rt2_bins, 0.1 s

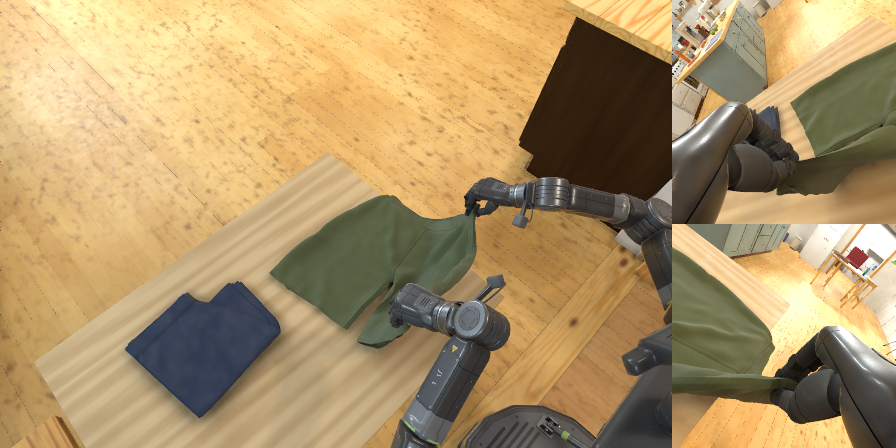R 641 -211 900, 22 15 -97, 96 13 24, 0, tips 14 38 124, 21 49 125, 5 48 125, -13 47 122, -28 49 109. L 546 162 1014, 15 2 -99, -98 -12 -15, 0, tips 15 -44 124, 22 -52 126, 4 -51 124, -13 -47 122, -28 -49 109. Base. Camera 370 532 1965, 39 -37 -85, -69 -72 -1

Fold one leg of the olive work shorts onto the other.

0 134 129 131 124 129 129 255 128 128 128 128 128 128 128 128 128 128 128 128 128 128 128 135 130 131 128 128 130 255 128 128 128 128 128 128 128 128 128 128 128 128 128 128 128 128 128 128
